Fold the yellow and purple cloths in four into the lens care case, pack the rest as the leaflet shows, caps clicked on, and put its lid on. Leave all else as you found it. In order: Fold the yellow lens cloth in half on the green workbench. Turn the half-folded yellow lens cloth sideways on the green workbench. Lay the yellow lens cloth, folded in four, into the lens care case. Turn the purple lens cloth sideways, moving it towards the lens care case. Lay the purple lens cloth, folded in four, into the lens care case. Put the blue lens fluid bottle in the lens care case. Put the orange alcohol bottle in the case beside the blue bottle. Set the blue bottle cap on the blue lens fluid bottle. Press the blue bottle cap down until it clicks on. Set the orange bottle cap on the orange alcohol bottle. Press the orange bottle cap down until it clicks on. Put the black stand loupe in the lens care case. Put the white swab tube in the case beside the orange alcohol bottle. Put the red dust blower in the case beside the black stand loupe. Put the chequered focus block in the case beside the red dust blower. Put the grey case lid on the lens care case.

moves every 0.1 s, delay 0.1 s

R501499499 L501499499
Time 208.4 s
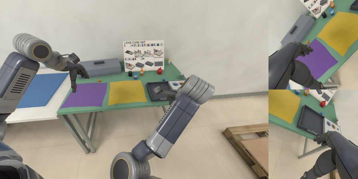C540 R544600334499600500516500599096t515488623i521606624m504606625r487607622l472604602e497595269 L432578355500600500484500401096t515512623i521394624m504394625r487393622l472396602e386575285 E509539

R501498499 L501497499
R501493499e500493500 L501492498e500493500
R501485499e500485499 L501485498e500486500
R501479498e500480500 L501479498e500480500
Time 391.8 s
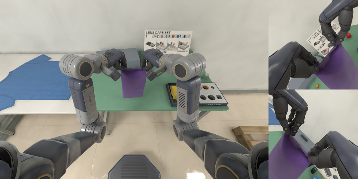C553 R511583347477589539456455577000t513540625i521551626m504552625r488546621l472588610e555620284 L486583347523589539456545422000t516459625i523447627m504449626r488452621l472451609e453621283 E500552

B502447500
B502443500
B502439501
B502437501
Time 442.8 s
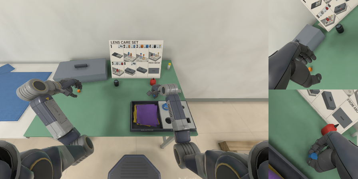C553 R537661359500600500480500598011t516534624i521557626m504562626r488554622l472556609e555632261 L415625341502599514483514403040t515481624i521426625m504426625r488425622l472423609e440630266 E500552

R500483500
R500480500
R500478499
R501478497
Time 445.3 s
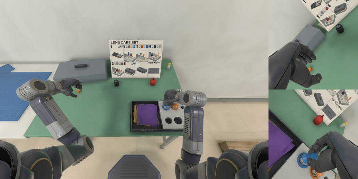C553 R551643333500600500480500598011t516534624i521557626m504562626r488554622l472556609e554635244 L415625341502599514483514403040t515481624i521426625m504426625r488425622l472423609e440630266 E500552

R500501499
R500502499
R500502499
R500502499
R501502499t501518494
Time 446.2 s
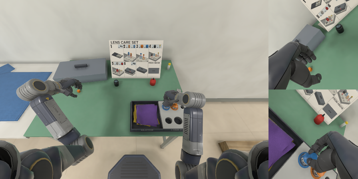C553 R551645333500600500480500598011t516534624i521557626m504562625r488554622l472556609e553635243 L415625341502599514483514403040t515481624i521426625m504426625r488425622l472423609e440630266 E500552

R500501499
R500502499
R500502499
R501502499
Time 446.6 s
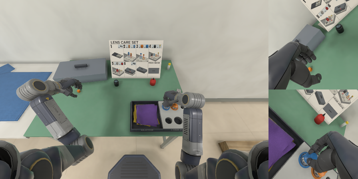C553 R551646333500600500480500598011t516534624i521557626m504562625r488554622l472556609e553635243 L415625341502599514483514403040t515481624i521426625m504426625r488425622l472423609e440630266 E500552

R501502499
R500502499
R500502499500500499500
R500503499t502521493m500490496
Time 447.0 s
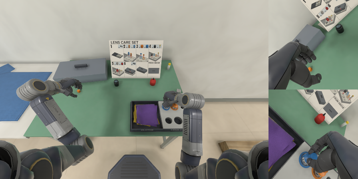C553 R551647333500600500480500598011t516533624i521557626m504562625r488554622l472556609e553635242 L415625341502599514483514403040t515481624i521426625m504426625r488425622l472423609e440630266 E500552

R500503499500500500500t502524491i499487495m500490495
Rt502526489i499486494m501489495
Rm501489495
hold
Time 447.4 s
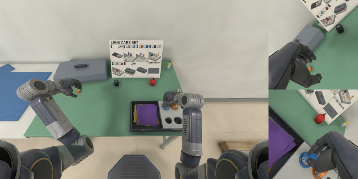C553 R551647333501600500480500598010t516534624i521556625m504561625r488554622l472556609e553635242 L415625342502599514483514403040t515481624i521426625m504426625r488425622l472423609e440630266 E500552

R501503498t503529488i499485494m501488495
R501505498t503531486i499484493
R501508499t503532486
R501509498
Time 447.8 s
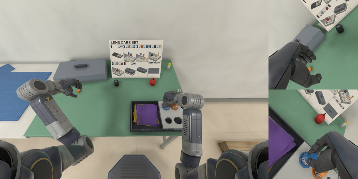C553 R551647333500600501480499598010t516534624i521556625m504562625r488554622l472556609e553635242 L415625342502599514483514403040t515481624i521426625m504426625r488425622l472423609e440630266 E500552

R501509498m500487495
R501510498
R501510498
R502510498
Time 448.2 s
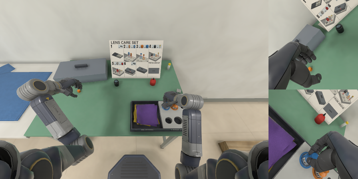C553 R551648334500600501480499598009t517535624i520555625m503562625r488554622l472556609e553635242 L415625342502599514483514403040t515481624i521426625m504426625r488425622l472423609e440630267 E500552

R502511498
Rt503532485i499484493m502490497
R502511498
hold
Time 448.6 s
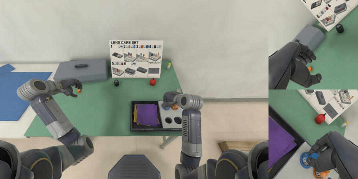C552 R551648334501600502480498598008t517535624i520555625m503561625r488554622l472556609e553635242 L415625342502599514483514403040t515481624i521426625m504426625r488425622l472423609e440630267 E500552

Rt499520489r500499500l500498500
Rt497512494i502490496m500494498
Rt496506497i503491497m500497500
R502499498500500500500t495501500i503493498m500498501
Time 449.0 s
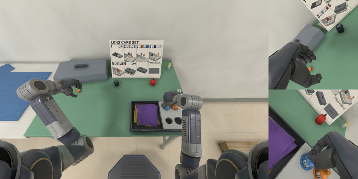C553 R551649334500600502479498598000t522549619i518555624m505557623r488554622l472555609e553635240 L415625342502599514483514403040t515481624i521426625m504426625r488425622l472423609e441630266 E500552

Rt495496502i501494498m500500502
Rt494493503i500496499
Rt495496502i500495499r500498500l500499500
hold
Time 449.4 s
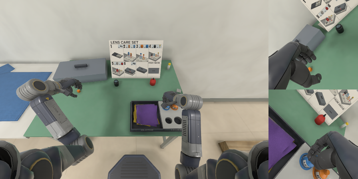C553 R550648334500600502479498598000t521545621i521556625m505558624r488553622l472554609e553635241 L415625341502599514483514403040t515481624i521426625m504426625r488425622l472423609e440630266 E500552

hold
R502502499
R501500499500500500500
Rt495499500i499495498m500498500
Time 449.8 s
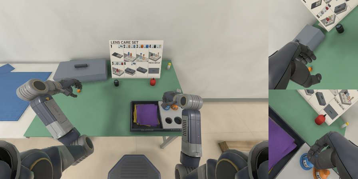C553 R550648334500600502479498598000t521545622i521555626m505558625r488551622l472553609e553635241 L415625342502599514483514403040t515481624i521426625m504426625r488425622l472423609e440630266 E500552

Rt495500500
Rt496501500i499494498
R501500499t496499501i500496499l500499500
Rt496499500
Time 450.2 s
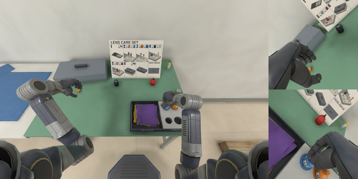C553 R550648334500600502479498598000t520544622i521555625m505557625r488551622l472553609e553635241 L415625341502599514483514403040t515481624i521426625m504426625r488425622l472423609e440630266 E500552

R501500499r500499500
Rt496501499i500495498m500498499
Rt496500500
Rt496498500i500498499m499500500r500501500l500501501
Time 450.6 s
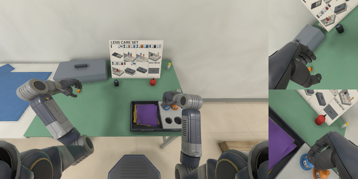C553 R550648334500600502479498598000t519543622i521554626m505557625r488551622l472552609e553635241 L415625341502599514483514403040t515481624i521426625m504426625r488425622l472423609e440630266 E500552

Rt496490502i500506501m499506501r499509501l499509501
Rt496481502i500513501m500508500r500516500l499518501
Rt496478502i500515500m500515500r500519500l500519500
Rt497479501i500514499m500512500l501513499
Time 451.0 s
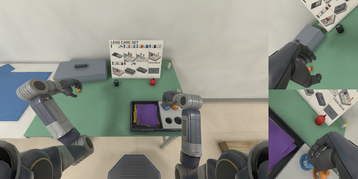C553 R550647334500600502479498598007t518538623i521560626m504561625r487558622l471561610e553635241 L415625341502599514483514403040t515481624i521426625m504426625r488425622l472423609e440630266 E500552

Rt499490500i500508499r500509500l502507499
Rt500498501
hold
Rl500501500
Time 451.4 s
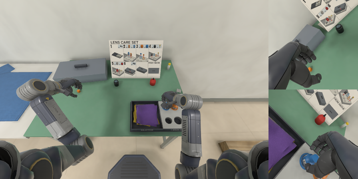C553 R550648334500600502479498598039t515519624i521573625m504573625r487573622l473575609e552635241 L415625341502599514483514403040t515481624i521426625m504426625r488425622l472423609e440630266 E500552

Rt500501500
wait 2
R502501497499500500500
R504501496498501500500
R504494497
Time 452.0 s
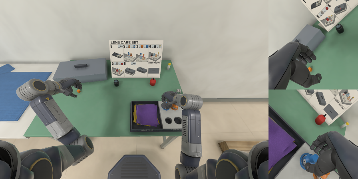C553 R551648333500600501479499598037t515521625i521573625m504573625r487574622l473575609e553635241 L415625341502599514483514403040t515481624i521426625m504426625r488425622l472423609e440630266 E500552

R502487499
R501486499502500502500
R501487498505500503500
R502489497508500504500
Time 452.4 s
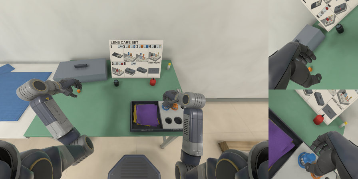C553 R551644333499600502480498598037t515521625i521573625m504573625r487574622l473575609e553635243 L415625341502599514483514403040t515481624i521426625m504426625r488425622l472423609e440630266 E500552

R503491497509500505500
R504492497509500505500
R505494497509501505500
R505496497509501505500
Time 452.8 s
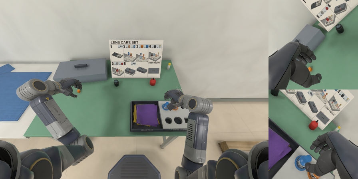C553 R552639333492598516481482597037t515521625i521573625m504573625r487574622l473575609e550635235 L415625341502599514483514403040t515481624i521426625m504426625r488425622l472423609e440630266 E500552

R505497497508500505500
R504498497507500504500
R503499498505500503500
hold
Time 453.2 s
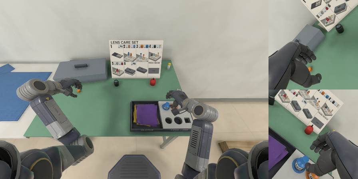C553 R554638332485595527483470594037t515521625i521573625m504573625r487574622l473575609e547634230 L415625342502599514483514403040t515481624i521426625m504426625r488425622l472423609e440630266 E500552

R501500499501500500500
hold
hold
R500499499
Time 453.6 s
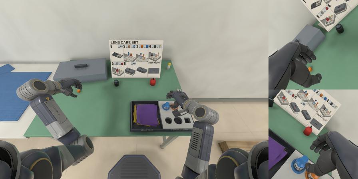C553 R554638332485595529483469593037t515521625i521573625m504573625r487574622l473575609e547634229 L415625342502599514483514403040t515481624i521426625m504426625r488425622l472423609e440630266 E500552

Rt515507500i500511501m500505502r500501500
Rt540525493i502533497m500522503r499512501l499504500
Rt551546477i504556484m500556495r498538497l494517497
Rt537561461i505553475m500569479r496555487l491531490
Rt503562455i503533479m501554475r496555476l490538480
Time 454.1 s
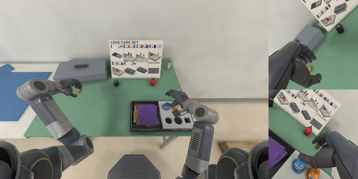C553 R554638332485595529483469594045t553542619i523605623m504598629r486588623l471581609e547634229 L415625342502599514483514403040t515481624i521426625m504426625r488425622l472423609e440630266 E500552

Rt486542469i502514488
Rt489517487i501506494m501504497r500510492l498511492
Rt497500501i497493507m500490509r501498502l499503497
Rt498485510i491463524m499453521r501477514l500493505
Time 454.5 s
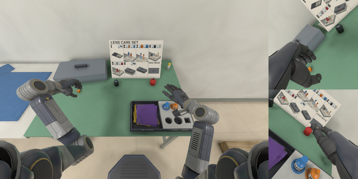C553 R554638332485595529483469594028t559602575i526640601m505651605r482641601l462618590e547634229 L415625342502599514483514403040t515481624i521426625m504426625r488425622l472423609e440630266 E500552

Rt488472513i491428527m500411502r504428512l505461514
Rt476460507i494421515m502408463r506406476l513428495
Rt467457495i499447502m502442453r506428451l515432469
Rt477470492i500477497r503470453l505460460
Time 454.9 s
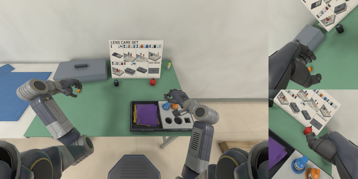C553 R554638332485595529483469594000t546576589i516576629m504562612r487570614l472578604e547634229 L415625342502599514483514403040t515481624i521426625m504426625r488425622l472423609e440630266 E500552

Ri500495499l505490472
Rt495496497m500499494r500500493l504499491
R500500499t497497499i500497499m500500495l501500495
R500501499i501495498
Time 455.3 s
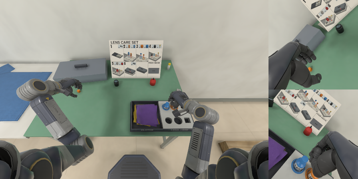C553 R554638332485595529483469594000t523547581i516553626m506543578r490540567l477538563e547634229 L415625342502599514483514403040t515481624i521426625m504426625r488425622l472423609e440630266 E500552

R499503498
R498505498
R498506498501499501500
R499506498
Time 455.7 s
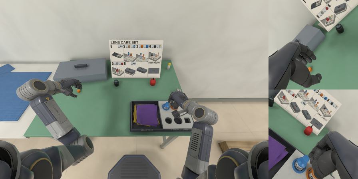C553 R554639332485595529483469594000t521544580i517548624m506543574r490540566l477538560e547634228 L415625342502599514483514403040t515481624i521426625m504426625r488425622l472423609e440630266 E500552

R499505497501500500500
R499505497501500500500
R499504498
hold
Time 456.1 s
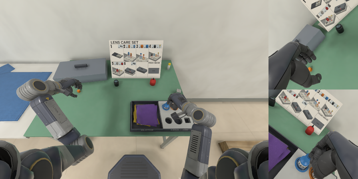C553 R553642331484594530483467593000t521544580i517548624m506543574r490540566l477538560e546633225 L415625342502599514483514403040t515481624i521426625m504426625r488425622l472423609e440630266 E500552

hold
hold
R500500500
R500500501
R500500502
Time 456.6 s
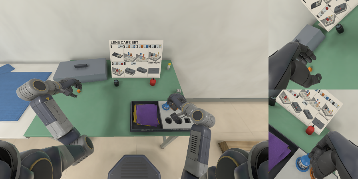C553 R553643332484594530483467593000t521544580i517548624m506543574r490540566l477538560e546633225 L415625342502599514483514403040t515481624i521426625m504426625r488425622l472423609e440630266 E500552

R500500503
R500500502501500499500
R500500501
R500500500i499503501
